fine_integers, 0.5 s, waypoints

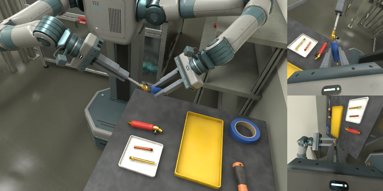R 541 249 229, -21 80 -56, -3 -58 -81, 9. L 484 361 144, 18 -67 -72, -80 -52 29, 26. Camera 1050 453 680, -69 -17 -70, -30 95 5
54087,24878,22884,-21790,-815,2489,874,48384,36084,14418,22419,-10616,6426,2629

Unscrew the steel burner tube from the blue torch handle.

54046,24812,23006,-19852,-8893,-1831,78,48305,36166,14372,22454,-10677,6376,1643
